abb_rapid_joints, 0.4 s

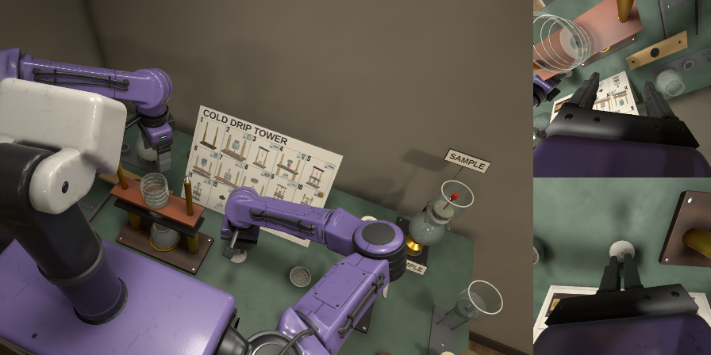R joints 92 29 63 109 -76 -77 88, 408 -68 753, -1 0 -100, -26 97 0, 13. L joints 132 44 53 112 -36 -94 48, 451 185 967, -5 3 -100, 57 82 0, 76. Torso joints 697. Base. Camera -60 -224 1729, 59 14 -79, 37 -92 11
T_ROB_R: MoveAbsJ [91.7,28.5,63.0,109.1,-75.7,-76.6,88.1], vmax, fine, tool0;
T_ROB_R: g_MoveTo 12.5;
T_ROB_L: MoveAbsJ [131.5,44.1,53.0,111.7,-35.5,-93.6,47.8], vmax, fine, tool0;
T_ROB_L: g_MoveTo 76.3;
Set_torso [696.9];
Set_base [0.0,0.0,0.0];

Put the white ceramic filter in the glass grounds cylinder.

T_ROB_R: MoveAbsJ [95.3,29.7,64.3,111.5,-71.5,-79.1,88.7], vmax, fine, tool0;
T_ROB_R: g_MoveTo 6.2;
T_ROB_L: MoveAbsJ [112.9,50.4,56.0,109.0,-56.4,-86.9,7.9], vmax, fine, tool0;
Set_base [0.2,0.0,0.0];
